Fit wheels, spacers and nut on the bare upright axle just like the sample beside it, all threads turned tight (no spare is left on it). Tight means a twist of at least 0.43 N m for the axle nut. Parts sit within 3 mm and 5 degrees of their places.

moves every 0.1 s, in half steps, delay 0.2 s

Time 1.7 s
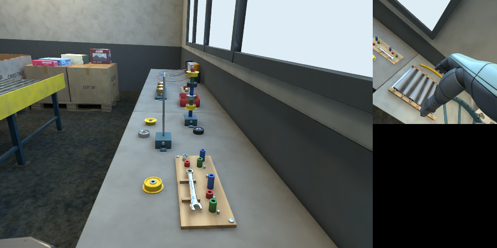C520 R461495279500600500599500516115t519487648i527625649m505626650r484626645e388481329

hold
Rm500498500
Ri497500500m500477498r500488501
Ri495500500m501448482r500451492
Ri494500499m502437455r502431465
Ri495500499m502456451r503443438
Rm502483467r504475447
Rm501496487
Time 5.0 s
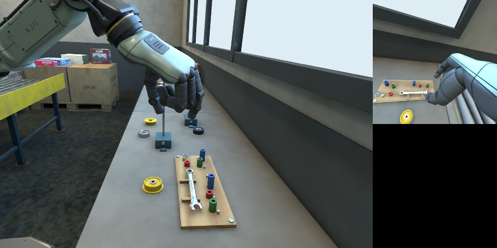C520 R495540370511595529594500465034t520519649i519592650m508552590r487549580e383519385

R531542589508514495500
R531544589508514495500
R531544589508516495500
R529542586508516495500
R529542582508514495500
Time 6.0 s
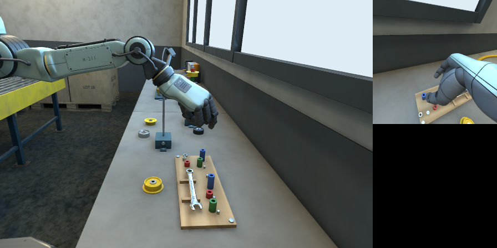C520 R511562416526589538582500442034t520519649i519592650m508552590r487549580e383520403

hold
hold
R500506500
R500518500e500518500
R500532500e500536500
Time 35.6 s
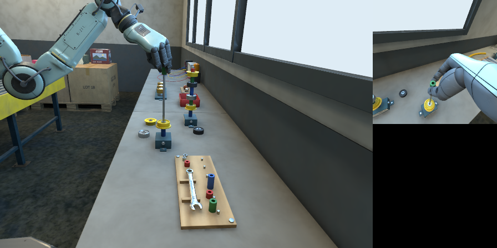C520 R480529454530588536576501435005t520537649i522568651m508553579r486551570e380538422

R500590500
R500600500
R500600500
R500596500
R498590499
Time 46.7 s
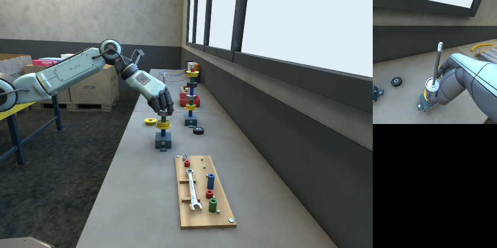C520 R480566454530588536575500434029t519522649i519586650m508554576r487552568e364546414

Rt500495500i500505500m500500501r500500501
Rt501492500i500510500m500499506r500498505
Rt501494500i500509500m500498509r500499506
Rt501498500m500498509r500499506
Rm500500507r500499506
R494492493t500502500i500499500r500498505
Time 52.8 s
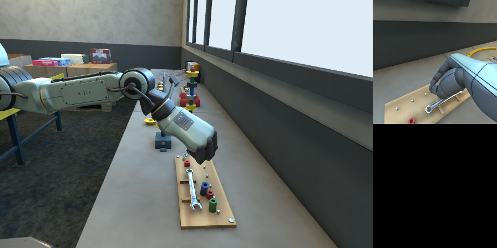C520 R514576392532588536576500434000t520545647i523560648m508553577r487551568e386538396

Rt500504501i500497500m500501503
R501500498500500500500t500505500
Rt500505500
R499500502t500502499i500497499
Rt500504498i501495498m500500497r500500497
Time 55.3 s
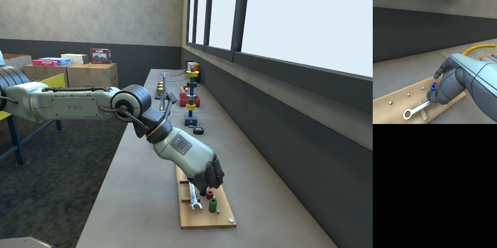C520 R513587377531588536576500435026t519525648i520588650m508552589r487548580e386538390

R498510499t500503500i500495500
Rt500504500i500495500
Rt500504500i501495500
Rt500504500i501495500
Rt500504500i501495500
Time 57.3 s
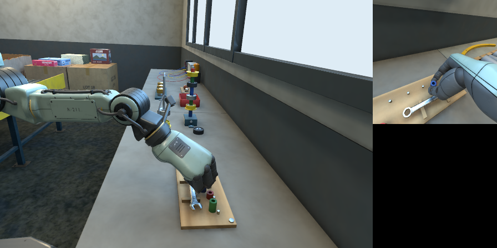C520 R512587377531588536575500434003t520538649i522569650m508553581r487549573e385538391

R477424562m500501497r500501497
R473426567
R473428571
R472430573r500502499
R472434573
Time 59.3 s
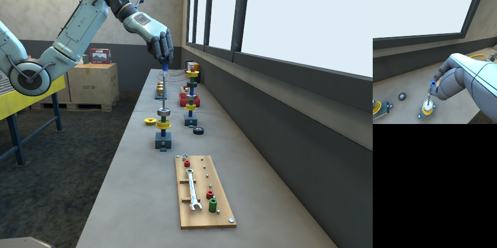C520 R480521453531588535575500434004t520538649i522569650m508554576r487552568e385536423

hold
hold
R500500500
R500504500
R500508500t502512497m500500499
R500510500
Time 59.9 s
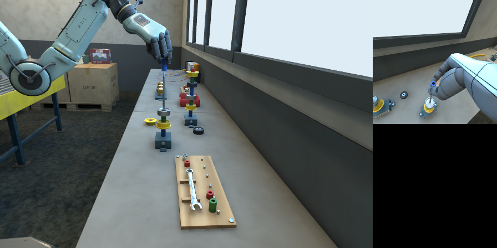C520 R479522454531588535576500435004t520538649i522569650m508554576r487552568e384536424

R500510500
R500512500
R500510500
R500506500
hold
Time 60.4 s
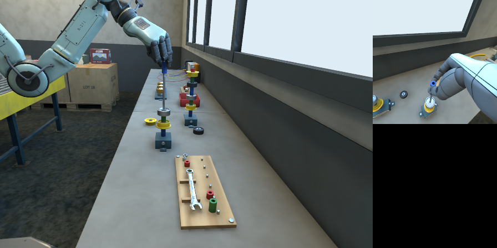C520 R480525454530588535576500435004t520538649i522569650m508554576r487552568e382537424

hold
hold
R500520500
R500546500
R498572499
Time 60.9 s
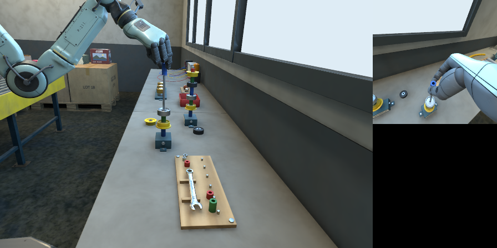C520 R480526454531588535576500435004t521538649i522569650m508554575r487552568e382537423

R500588500
R500594500
R498588499
R498570499
R500546500
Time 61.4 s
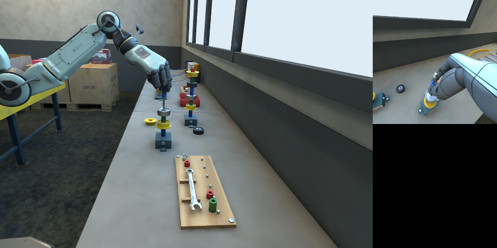C520 R479548454530589535576500435004t521538649i522569650m508554575r487552568e372543418

R500522500
hold
hold
hold
R500502500t501506498i501495498
R501504498t500499500i500499500
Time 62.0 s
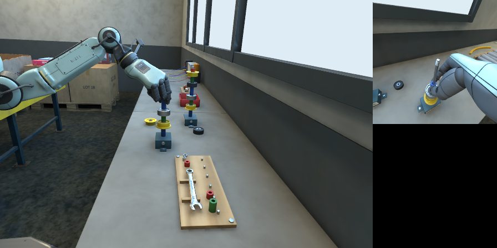C520 R479557454530588535576500435004t521538649i522569650m508554575r487552568e367545416

Ri500501500
R500500500
Rt500499500i500501500
Ri500501500
Rt500495500i499505500m500500501r500500501
Rt500493500i499510500m500500502r500498505
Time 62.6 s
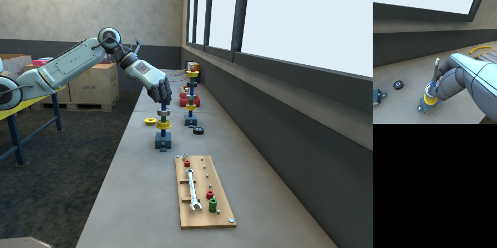C520 R479557454530588535576500435007t520536649i522571650m508554575r487552568e367545416

Rt499494500m500499508r500499506
Rt499498500i499505500m500499505r500499506
Ri499502500m500499508r500499506
R496490494i500502500m500500506r500498505
R487472484t500496500i499505500m500500506r500498504
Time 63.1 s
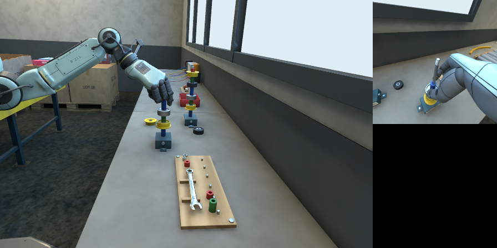C520 R479557454530588535576500435018t520530649i520581650m508553582r487550575e367545416

R498454489503500497500t500493500i499507500
R529442507508498495500t500490500i499509500m500500502
R558440526509496493500t500489500i500510500
R574448543510498491500t500489500i500511500
R580464554507502492500t500489500i500511500
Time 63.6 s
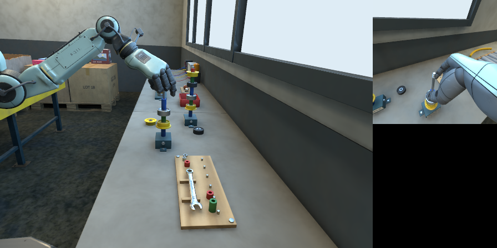C520 R483546454533586539576500435031t519522649i519591650m508552589r487548580e370544416

R579484562503508497500t500489500i500511500
R572510564497510501500t500492500
R561540559493510506500
R546566554493508506500
R533584542494498504500
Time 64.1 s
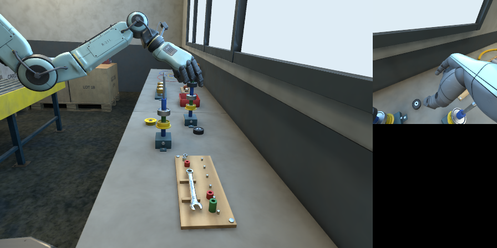C520 R504542470536584539573500432055t519506649i519607650m508552589r487548580e388533427

R521596534495490502500
R516602525497486501500
R511606521497482501500
R508606518497480501500
R505596515500480500500
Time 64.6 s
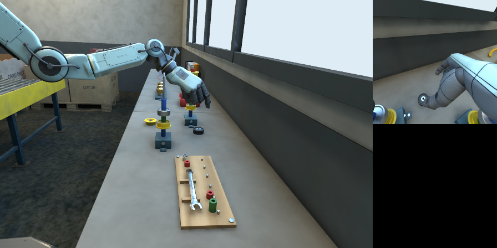C520 R512567480530588537577500437056t519505649i519607650m508552589r487548580e394527433

R503574510500484500500
R500548504500490500500
R497524501
R498508499500498500500
hold
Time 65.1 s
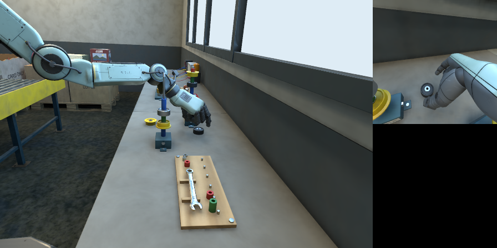C520 R513587483524588540586500448056t519505649i519607650m508552589r487548580e396525432

hold
R502512505t500501500
R505522510t500504500i500497500
R506530513
R510532514t500504500
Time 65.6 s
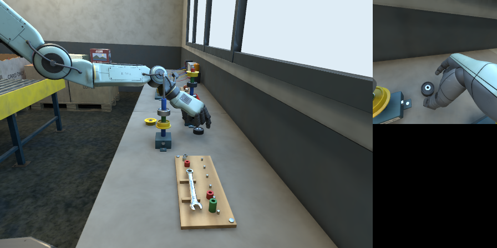C520 R513589484524588541586500449055t519505649i519607650m508552589r487548580e397525433

R508530512t500503500i500497500
R505522510t500503500
R502514507t500503500i500497500
R501508503t500503500i500497500
Rt500503500i500497500
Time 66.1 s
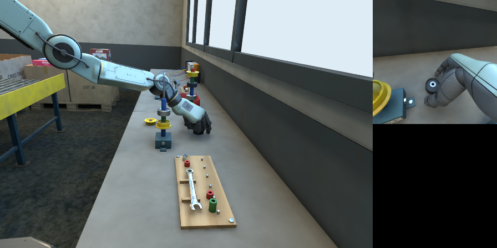C520 R515596487524588540586500449047t519511649i520602650m508552589r487548580e403517437

Rt500504500i500497500
Rt500504500i500496500
Rt500504500i500496500
Rt500504500i500496500
Rt500504500i500495500
Rt500504500i500495500
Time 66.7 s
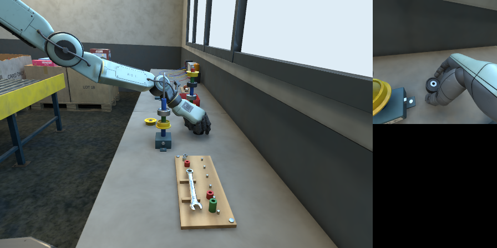C520 R515597488524588540586500449039t519517649i520596650m508552589r487548580e404516438

Rt500504500i500494500
Rt500504500i500494500
Rt500504500i500493500
Rt500504500i500493500
Rt500502499i500495499
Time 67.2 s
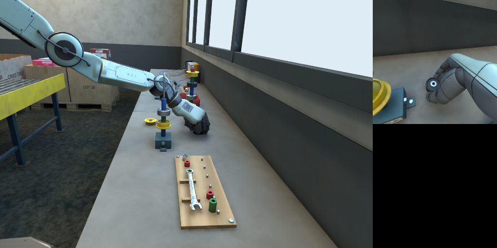C520 R515597488524588540586500449028t519523649i520588650m508552589r487548580e404516438

Rt501509498i501490498m500500498r500501498
Rt501516497i502485496m500500496r500500496
Rt502518497i503484496
Rt502519497i503483496m500500496r500500496
Ri502484496m500500496r500500497
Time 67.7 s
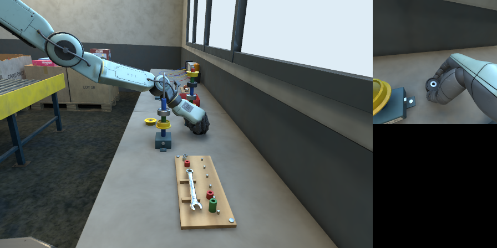C520 R515597488524588540586500449025t519524649i520584650m508553586r487549577e404516438

Rm500500496r500500497
Rm500500496r500501497
hold
Rt501518496m500500496r500501497
R500496500
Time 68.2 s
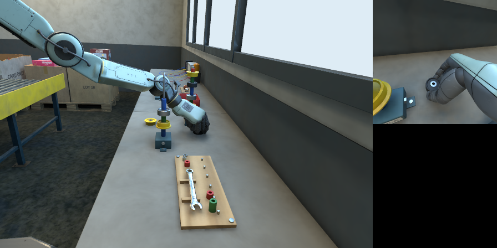C520 R515597488524588540586500449025t519525649i520584650m508553580r487549572e404516438

R500476500m500501497r500501497
R496454499
R489438494497500501500
R485434490494500504500r500501499
R483432487492500503500
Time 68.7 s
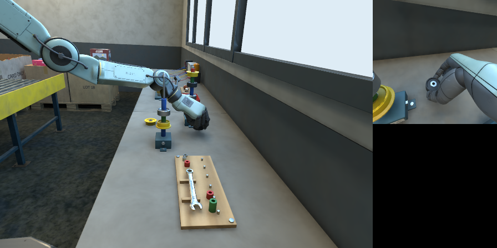C520 R515590487524589540586500449025t519525649i520585650m508554576r487551568e401520436

R480422486492498503500
R475412482492500505500
R469406475493502506500
R466404472497504503500
R463406469499506502500
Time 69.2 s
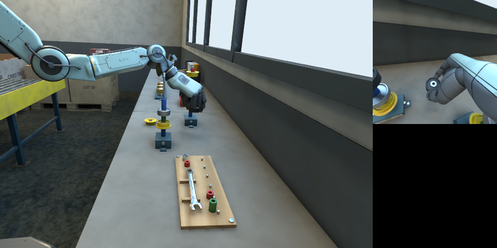C520 R508568483521592534586500448025t519525649i520585650m508554576r487551567e394526433

R460408465500508500500
R458410463503510499500
R455414460503510499500
R453416454503510499500
R451424449505512498500
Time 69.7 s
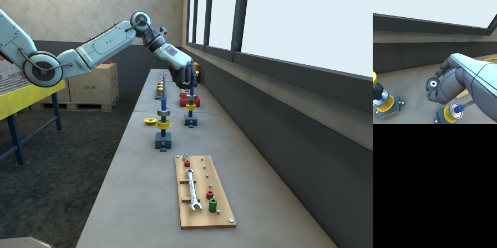C520 R497542473524591533582500442025t519525649i520585650m508554576r487551567e390530431

R448440440506510496500
R446454435506508496500
R452478446504506500500
R467500464502504501500
R484506481
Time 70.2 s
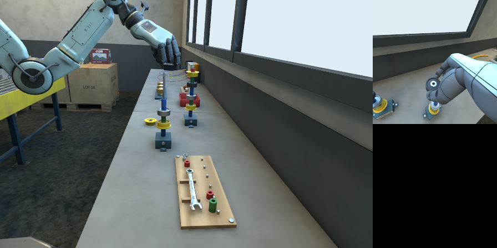C520 R483525458531588536576500435025t519525649i520585650m508554576r487551567e385535426

hold
hold
hold
hold
R500502500
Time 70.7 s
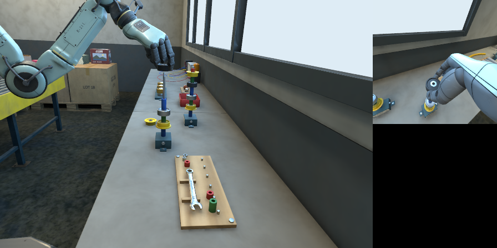C520 R479526454530588536576500435025t519525649i520585650m508554576r487551567e381538423

R500506500
R500510500
R500510500
R500510500
R500510500
R500510500
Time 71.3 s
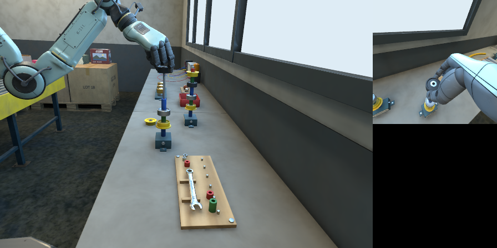C520 R479528454530588536576500435025t519525649i520585650m508554576r487551567e381538423

hold
hold
hold
R498522499
R500548500
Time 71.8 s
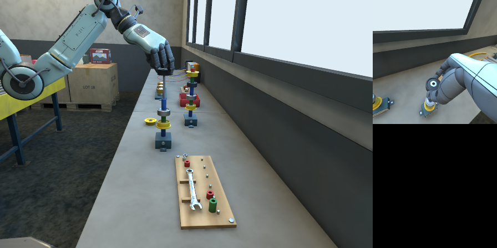C520 R479529454530588536576500435025t519525649i520585650m508554576r487551567e380539422

R500572500
R498582499
R498572499
R500548500
R500522500
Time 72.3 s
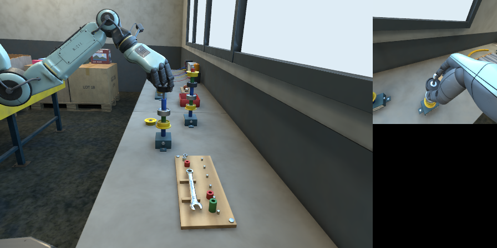C520 R479546454530588536576501435025t519525649i520585650m508554576r487551567e372543418

R498506499
hold
hold
R500502500t500513498i502487498
Rt500504499i501495499
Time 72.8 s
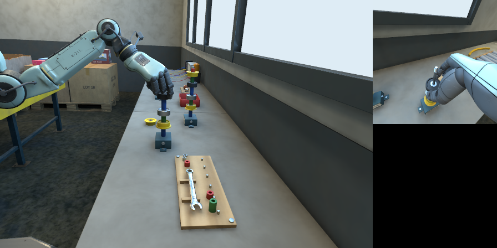C520 R479551454530588536576500435025t519525649i520585650m508554576r487551567e369544417

R500502500t500499500i500500499
Ri500501500
hold
Rt500499500i500501500
Rt500497500i500502500
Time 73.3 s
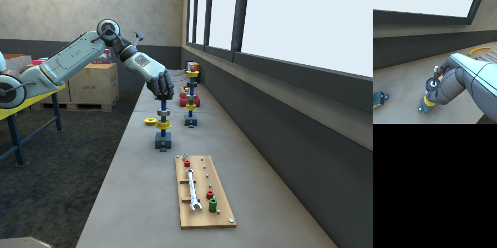C520 R479551454530588536576500434028t519523649i520587650m508554576r487551567e369544417

Rt501493500i500507500m500499504r500499504
Rt501492500i500509500m500498508r500499506
Rt500495500m500498509r500499506
Rt500499500m500500508r500499506
Rm500501505r500499506
R496492494t500501500i500499500m500501503r500499505
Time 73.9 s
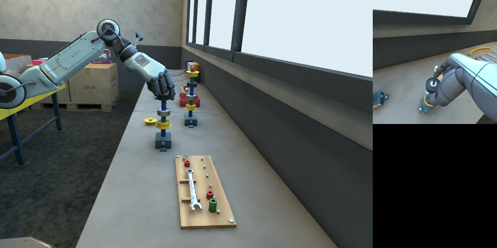C520 R479551454530588536576500435039t520515649i520596650m508551583r487550573e369544417

R486476480t500501500r500499503
R484472458498508499500m500500501
R489482432497518501500
R500500415496526505500
R515518409496530505500
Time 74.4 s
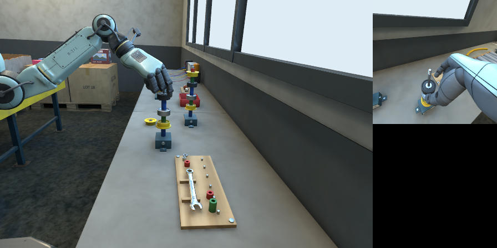C520 R477547450532588535574500433039t520516649i520596650m508552589r487548580e368545416

R526528409496532505500
R531536413496530505500
R534538417497530503500
R536540417497530503500
R539542421497528503500
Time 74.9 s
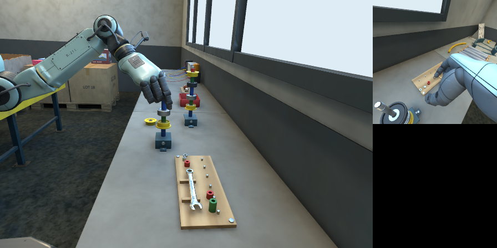C520 R482552425536591523553501415039t520516649i520596650m508552589r487548580e370544412

R539542421497528503500
R539542421499528502500
R541542421500526500500
R540544423499524497500
R539544421500524496500
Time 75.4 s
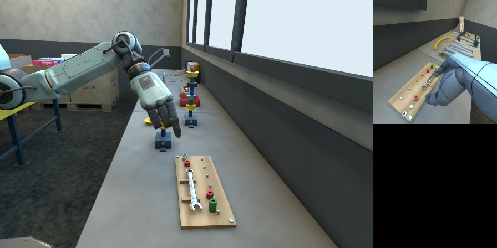C520 R492564401538592512528501404039t520516649i520596650m508552589r487548580e378541408

R539542419500524496500
R541542421498524493500
R540540423498524493500
R537540424498522493500
R532534437498518493500
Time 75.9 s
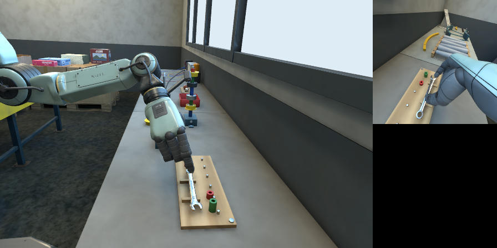C520 R503576379542591503505500400039t520516649i520596650m508552589r487548580e388537403

R523524455500514494500
R514514475500508496500
R506504489
hold
hold
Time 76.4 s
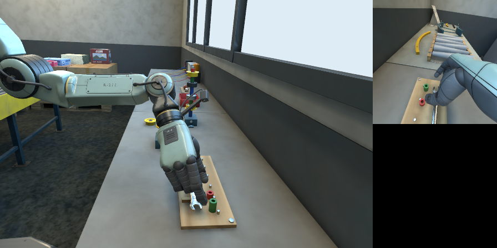C520 R511584363546589496490500400039t520516649i520596650m508552589r487548580e398530399

R499500502
hold
R502502501t500502500i500498500
R506510500t500505500i500495500
R511520500i500495500
R515530499t500504500i500495500
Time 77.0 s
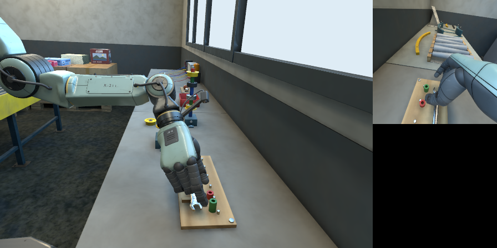C520 R511584363547588495490500400038t520517649i520595650m508552589r487548580e398530399

R518534498t500504500i500495500
R518530498t500504500i500495500
R513524499t500504500i500495500
R509514499t500504500i500495500
R503506499t500504500i501495500
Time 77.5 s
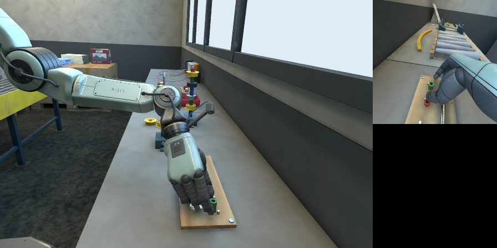C520 R516592363546588495490500401027t520524649i520587650m508552589r487548580e404525399

Rt500504500i501495500
R500500500t500505500i501495500
Rt500505500i500495500
Rt500505500i500495500
Rt499505500i500495500
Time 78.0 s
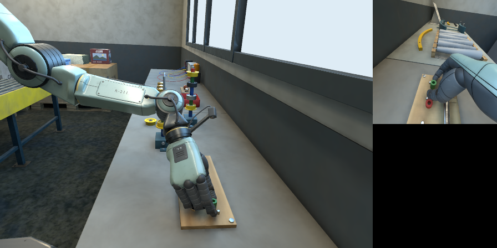C520 R517594362547588495490500400017t520530649i521579650m508552589r487548580e406523398

Rt499505500i500495500
Rt500505500i501495500
Rt500505500i501495500
Rt500501500i500499500
Rt501505498i501495498m500500499r500500499
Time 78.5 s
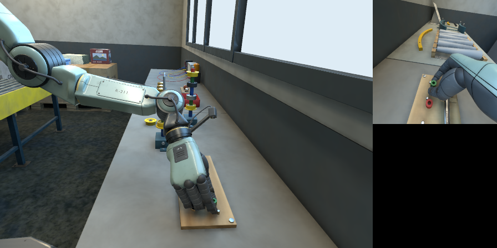C520 R517594362547588495490500400006t519537649i521572650m508552589r487548580e406523398

Rt501509497i501491497m500500496r500500496
Rt501512496i501489496
R500500500t501511497m500500496r500500496
Ri502489496m500500496r500500497
Rm500500496r500500497
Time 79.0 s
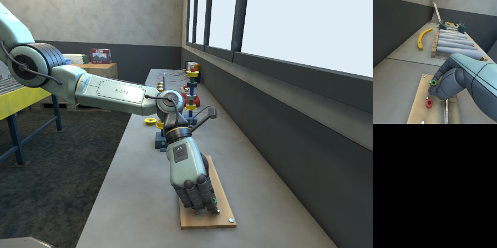C520 R517594362547588495490500400003t519539648i521570650m508552586r487548576e406523398

Rt502511497m500500496r500501497
R500496500
R499478504m500500496r500501497
R496458509500498500500
R491446524501492498500m500501497r500501497
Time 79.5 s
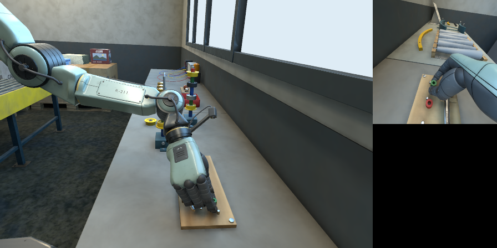C520 R517594362547588495490500400003t519539648i522570650m508553580r487549572e406523398

R483446539501488498500
R477446549501484498500
R475444561499480497500r500501499
R474442569499478497500
R472438573501476498500
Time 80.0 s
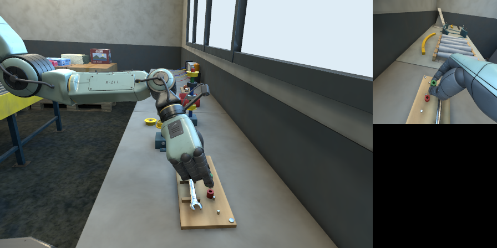C520 R513580371548588500499500400003t519539648i522570650m508554576r487550568e396531401

R470438574501474498500
R470440574501474498500
R470440574502474501500
R471440577502472501500
R470440579500472500500
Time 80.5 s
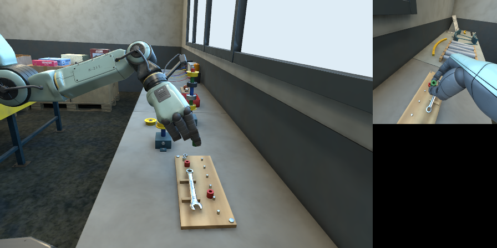C520 R505563391549587510521500402003t519539648i522570650m508554576r487551567e385539406

R468442578499472502500
R470442579501472503500
R470444579501474503500t503511497i501490497
R470446580499474502500
R471446581499474502500
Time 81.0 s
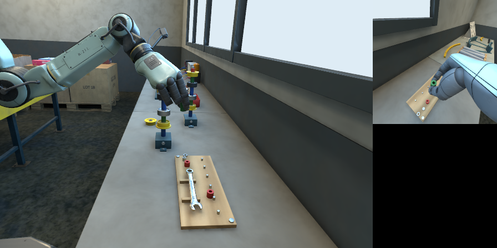C520 R496546413544587522546500411003t519539648i522570650m508554576r487551567e380540410

R469446582501474503500
R469446582501474503500
R469450582499476502500
R469458582499478502500
R471470577499482502500
